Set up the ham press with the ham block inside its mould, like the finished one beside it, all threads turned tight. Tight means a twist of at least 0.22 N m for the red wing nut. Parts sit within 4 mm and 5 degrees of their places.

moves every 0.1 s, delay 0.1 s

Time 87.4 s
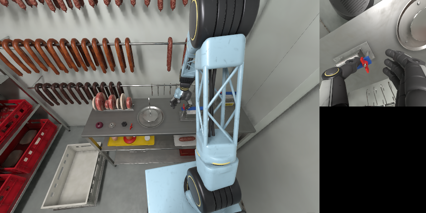C550 R537682405499600501412499547066t500454676i530543678m500544678r470543678e530523332

R475501521t500500499
R489500531t500502499
R504500532500500500500
R521500524t500503500
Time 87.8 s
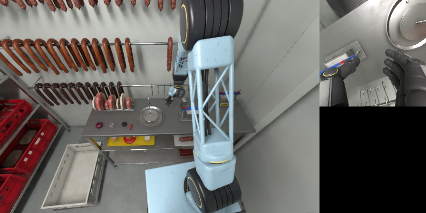C550 R529682413500600500412500547068t500452675i530543678m500544678r470543678e526526335

R532500513t500502500
R534500495
R527500480
R512500469t500499501
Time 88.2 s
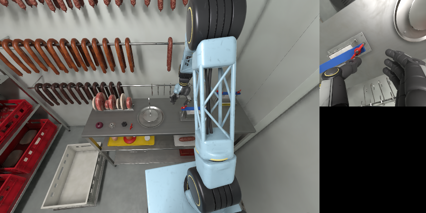C550 R540682416500600500412500547064t500456675i530543678m500544678r470543678e530528339

R497500467
R481500475t500498501
R470500486
R468500504
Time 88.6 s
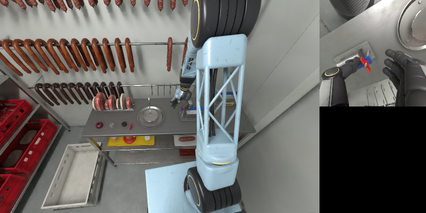C550 R537682405500600501412499547066t500454676i530543678m500544678r470543678e531523333

R473501518
R487501529e488512516
R501500533
R517500527t500502500
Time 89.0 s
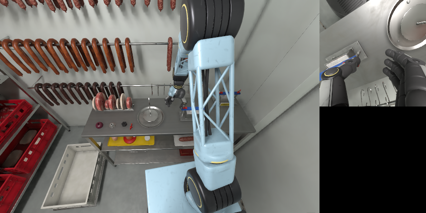C550 R529682412500600500412500547068t500453676i530543678m500544678r470543678e526525335

R529500516t500502500
R534500498
R529500483
R514500472
